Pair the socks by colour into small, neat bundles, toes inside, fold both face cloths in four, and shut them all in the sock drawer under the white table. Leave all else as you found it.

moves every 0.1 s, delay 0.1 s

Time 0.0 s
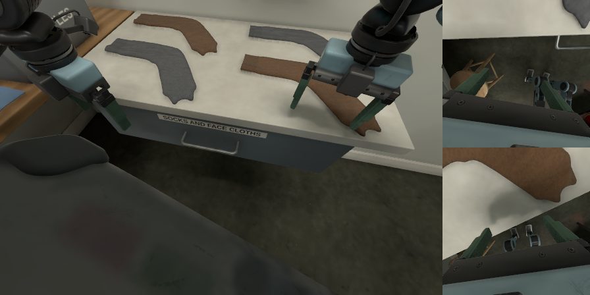C558 R556566310500600500590500456110e604522251 L439571309500600500590500456110e368536285 E528559

hold
E499490
E498465
E495431
E493402
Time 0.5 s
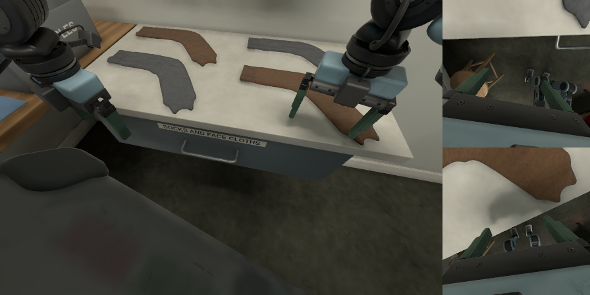C554 R556567309500600500590500457110e604523251 L439573307500600500590500457110e368538283 E527554

E492386
E492390
E494412
E496446
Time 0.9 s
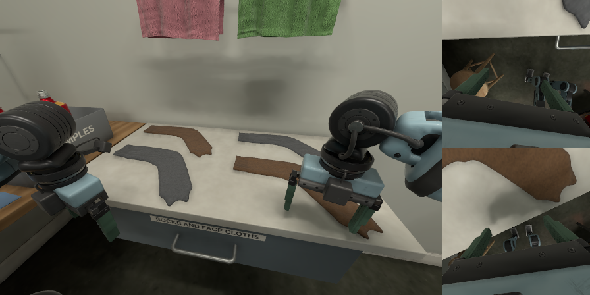C527 R553578306500600500591500460110e603534249 L436583301500600500591500460110e366548275 E526528

hold
hold
hold
hold
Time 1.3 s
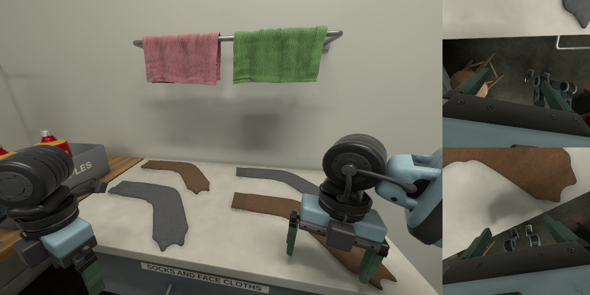C520 R552581307500600500592500460110e603537250 L436587300500600500592500460110e366551273 E525520

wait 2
E503501
E521508
E551519
E584532
E608541
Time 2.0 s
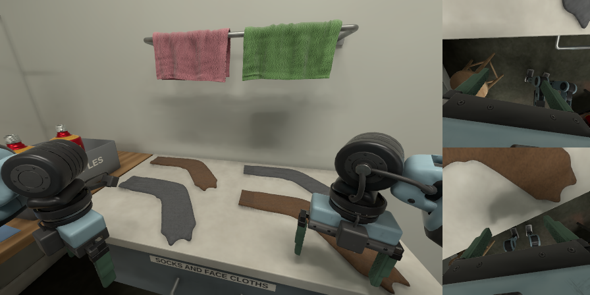C521 R559580303500600500588500453110e605536242 L442586305500600500588500453110e370551284 E529522

E616544
E606539
E578529
hold
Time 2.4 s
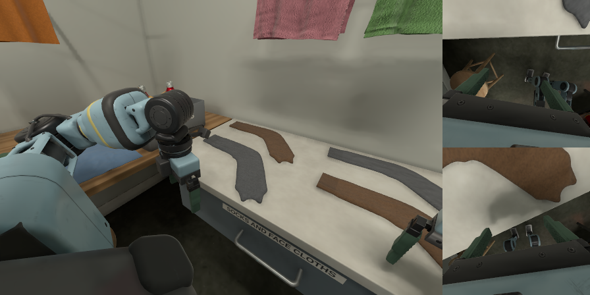C531 R587576271500600500558500419110e602532196 L484582325500600500558500419110e410546339 E556532

hold
hold
hold
hold
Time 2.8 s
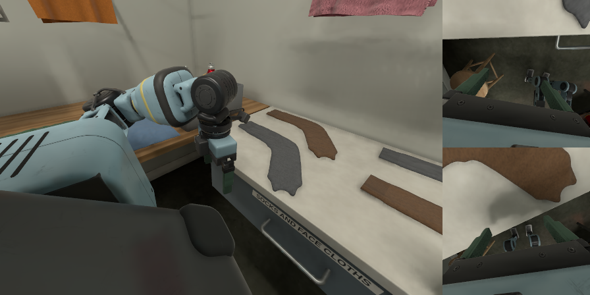C534 R593575258500600500545500411110e596531182 L499580328500600500545500411110e428545352 E565535

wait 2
E496500
E479500
E453500
E423500
E394500
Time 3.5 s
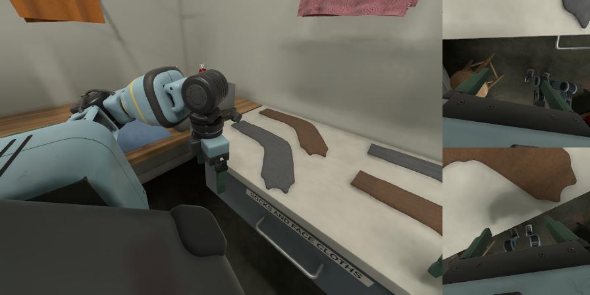C534 R591575265500600500552500414110e599531189 L492580327500600500552500414110e419545346 E561535

E369500
E351500
E340500
E337500
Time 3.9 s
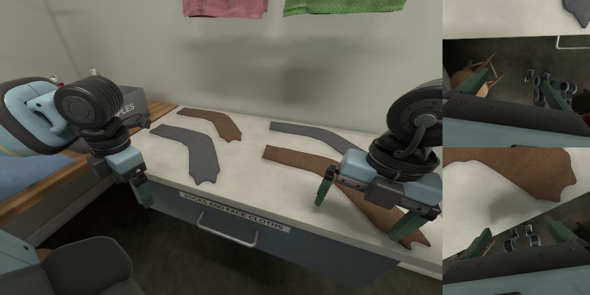C535 R561575302500600500587500451110e605531241 L444580307500600500587500451110e372545288 E531535

E342500
E355500
E375500
E401500
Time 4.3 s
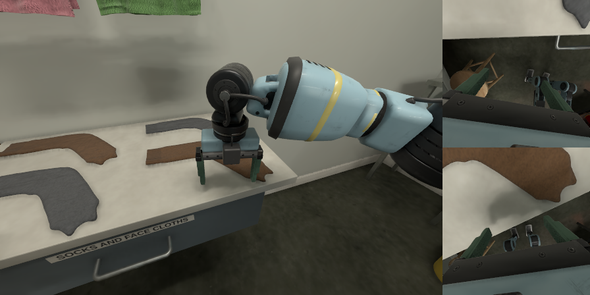C535 R500575321500600500598500518110e573531301 L406580250500600500598500518110e363545189 E491535

E432500
hold
hold
hold
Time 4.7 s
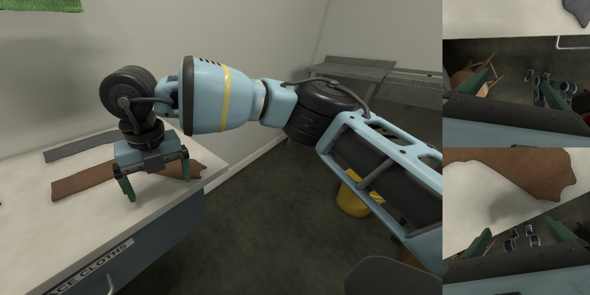C535 R467575313500600500586500551110e543531321 L404580214500600500586500551110e385545142 E471535

hold
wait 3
R500499500 L500499500
R500493500e499500499 L500494500e501491498
R500485499e499496497 L500486500e503478496
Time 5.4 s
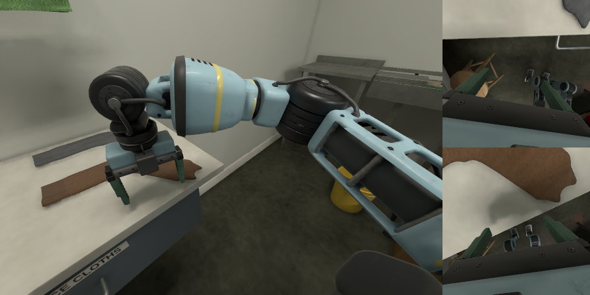C535 R465575312500600500585500553110e541531321 L404580212500600500585500553110e386545140 E470535

R500479499e499490496 L500479500e503466494
R501476500501500500500e498487495 L501476500e504460495
R500475500e499484495 L500475500500500500500e505457494
R500478500e500483496 L500478500e505459494
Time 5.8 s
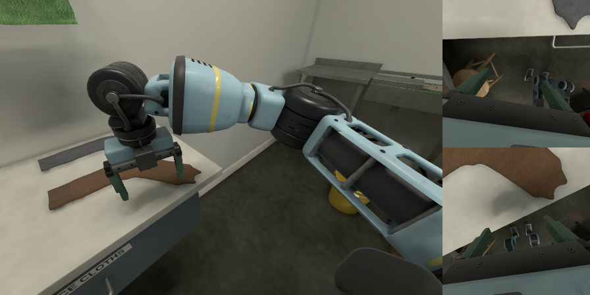C535 R464573314500600501585500553110e539534322 L403579214500600500585500553110e386539140 E470535

R499479500e500483496 L500479500e505461495
R499480500e500483496 L500480501e505463497
R500484500e500486497 L500483501e503471497
R501484501e500486497 L500483500e504472498
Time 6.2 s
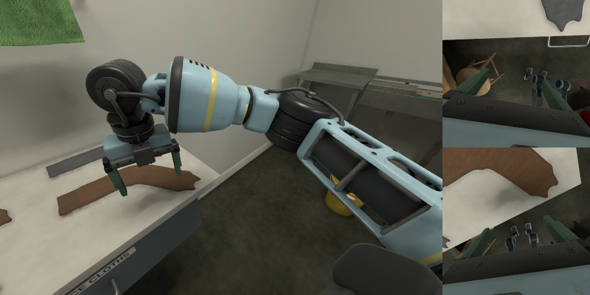C535 R463573316500600501585500553110e537536322 L402579217500600501585500552110e387530141 E470535

R500484501e500486497 L499483500e504472498
R500484500e500486497 L500483501e503473499
R499483500e500485497 L500483501e504471499
R499485500499500500500e499488497 L500485500e504473499
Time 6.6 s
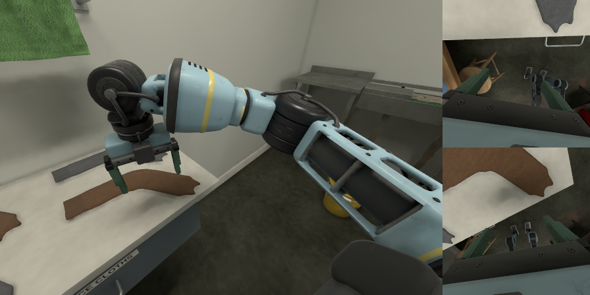C535 R462574318500600501585499553110e536538323 L400579219500600500585500553110e388526142 E470535

R500490500e500490498 L500489500e503475499
Re500495499 Le502482500
hold
L500500500
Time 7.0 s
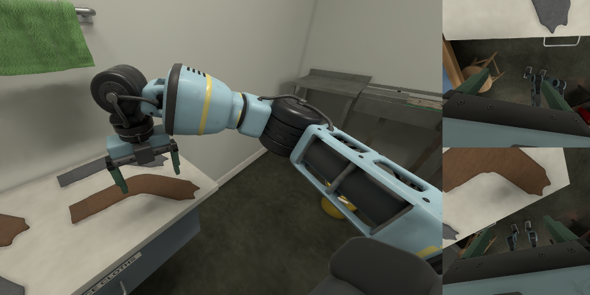C534 R461576320500600500585500553110e535540323 L399582220500600500585500552110e388522144 E470535

hold
hold
hold
R501499500
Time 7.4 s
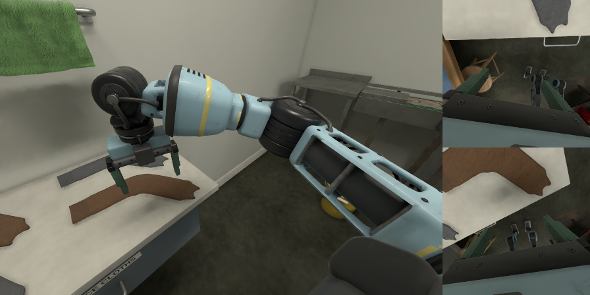C535 R461576320500600500585500553110e535540323 L400582220500600500585500552110e388522144 E470535

R503500499 B502500501
R504500498500501500500 B504501502
R505500499 B505501504
R507500498 B505501504
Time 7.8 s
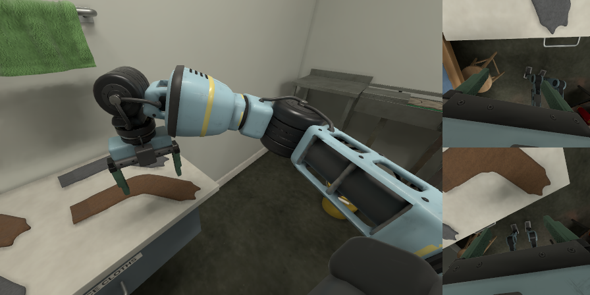C535 R462576319500600501585500552110e536541324 L399582220500600500585500552110e388522144 E470535

R509499496500501500500 B506501505
R510499496 B508501505
R511500496500501500500 B509502506
R512501496500501500500 B510502507
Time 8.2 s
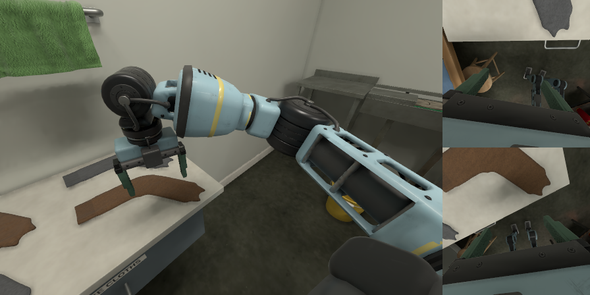C534 R466576318500600501586500551110e540541325 L399582220500600501585500552110e388522144 E470535

R513500494500502500500 B511502508
R515499494 B512502508
R516500494500502500500 B513503509
R516500493 B513503510
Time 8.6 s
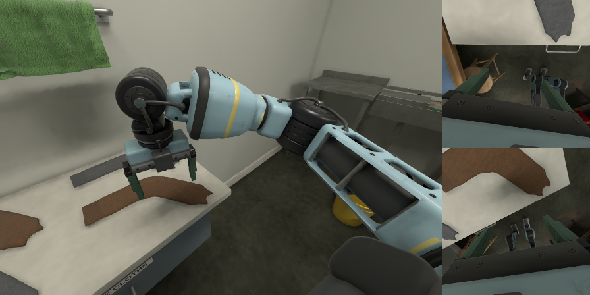C535 R472576316499600501587500549110e546542326 L399582220500600501585500552110e388522144 E470535

R517500492499502499500 B514503510
R518499492499502499500 B515502510
R519500492500503500500 B516503511
R519500492 B516503511
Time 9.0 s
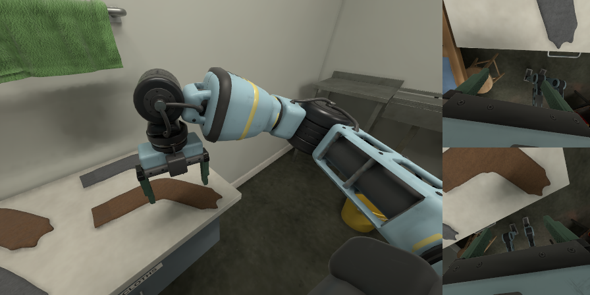C535 R480576313500600501589500546110e552542327 L400582220500600501585500552110e388522144 E470535

R519500490500502500500 B516503511
R520500490500502500500 B516503511
R521500490500503500500 B516503512
R520500490 B517503512
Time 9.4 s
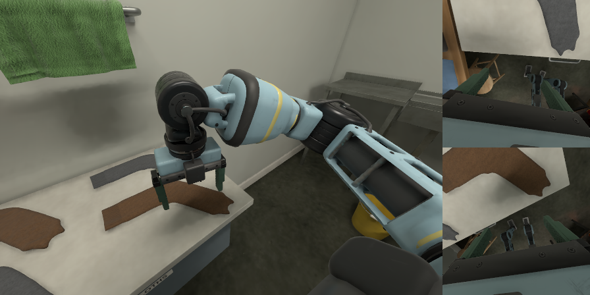C535 R489576309499600501590500543110e560543329 L400581220500600501585500552110e388522144 E470535

R519499490499502499500 B517503512
R519500490499503499500 B517504511
R519500490 B516503511
R519500490500502500500 B516503511
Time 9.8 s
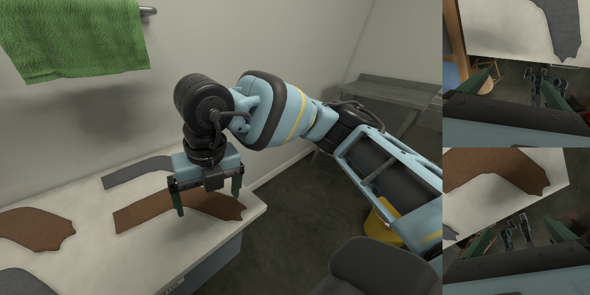C535 R497576304500600500592500540110e566544329 L400582220500600501585500552110e389522143 E470535

R519499489500502500500 B516503511
R517500490500502500500 B515503511
R516500490500502500500 B514503511
R516500490500502500500 B514503510
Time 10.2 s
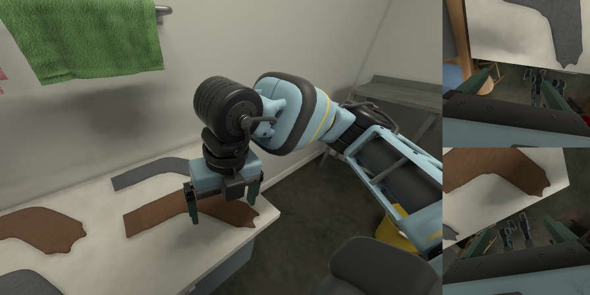C535 R505576300500600501593500537110e573544329 L400582220500600500585500552110e389522144 E470535

R516500491500502500500e514496498 B513502509
R514500492500502500500 B513502509
R513499492 B512502508
R512499492499501499500 B511502507
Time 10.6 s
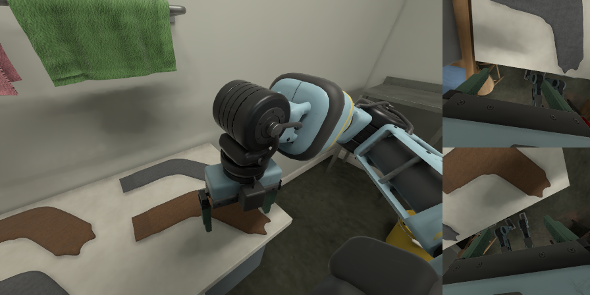C535 R512576296499600501594500534110e578543328 L399582220500600501585500552110e388522144 E470535

R511500493499502499500 B509502507
R510500494 B508502506
R508500494500501500500 B507502505
R507500495 B507501504
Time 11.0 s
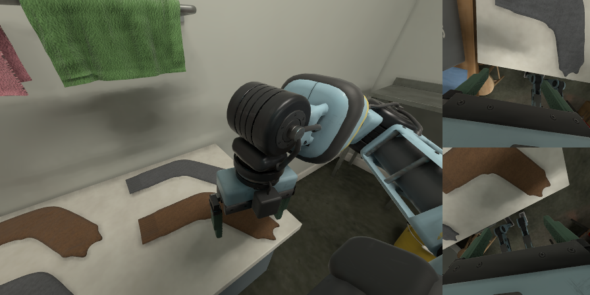C535 R516576294500600500595500532110e582543328 L400582220500600501585500552110e388522144 E470535

R505500496500501500500 B506501504
R504500498 B504501503
R503500498 B502500502
R502500498
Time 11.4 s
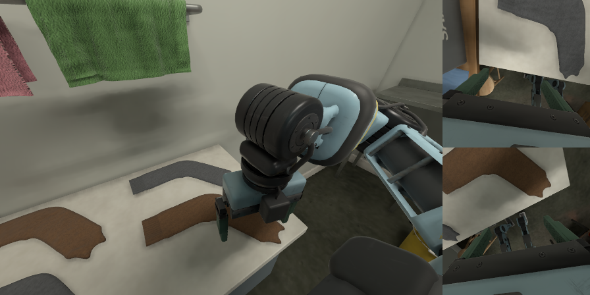C535 R519576292500600500595500531110e583543328 L400582220500600500585500552110e388522144 E470535

hold
hold
hold
E501500
E517507
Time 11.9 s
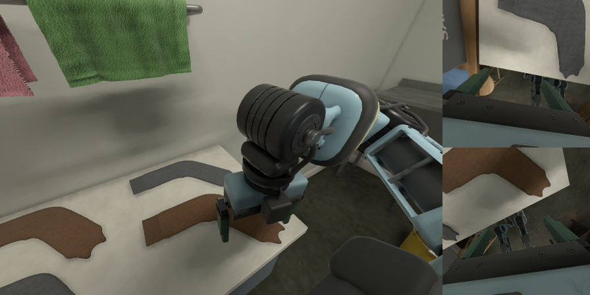C535 R519576292500600500595500531110e583543328 L400582220500600500585500552110e388522144 E470535

E545519
E576533
E596542
E597542
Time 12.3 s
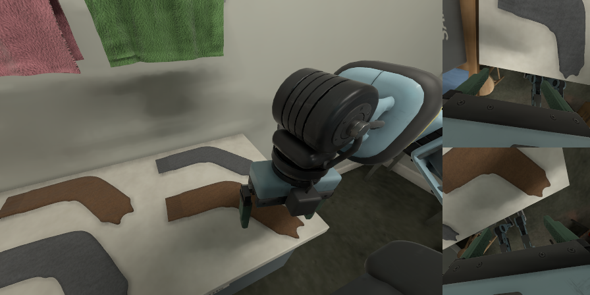C539 R532574288500600500599500512110e602541311 L400580242500600500594500534110e374520170 E482540

E576533
hold
hold
hold
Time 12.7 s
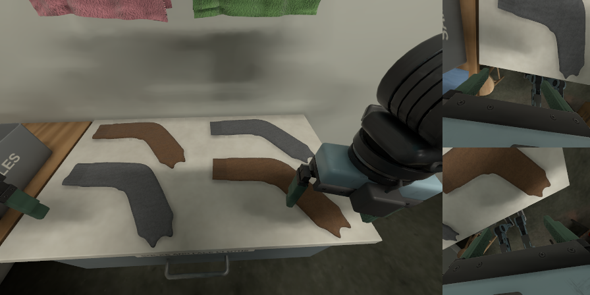C547 R549571279500600500598500481110e623538279 L410577275500600500600500504110e362517214 E499548

hold
hold
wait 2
B500502500
B501508502
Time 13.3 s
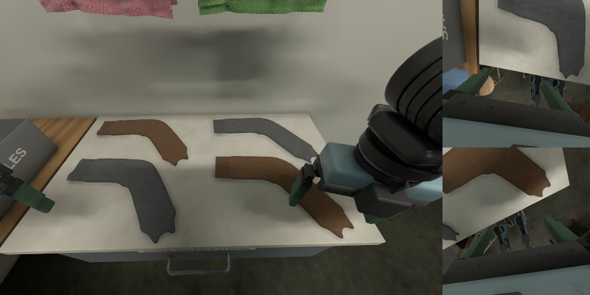C548 R550571278500600500598500480110e623538277 L410576276500600500600500503110e362517215 E500548

B502516503
B503523505
B504527505
B504525505
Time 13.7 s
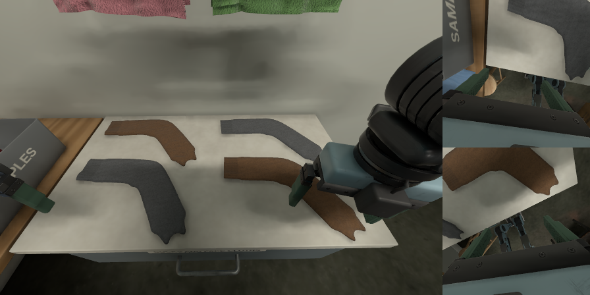C548 R550571278500600500598500480110e625538277 L410576276500600500600500503110e364517216 E500548

B503519504
B501510502
hold
hold
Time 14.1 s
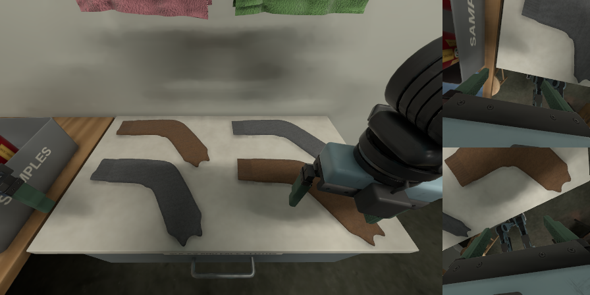C548 R550571278501600500598499480110e624538277 L411577276501600500600499503110e363517215 E500548

hold
hold
hold
hold
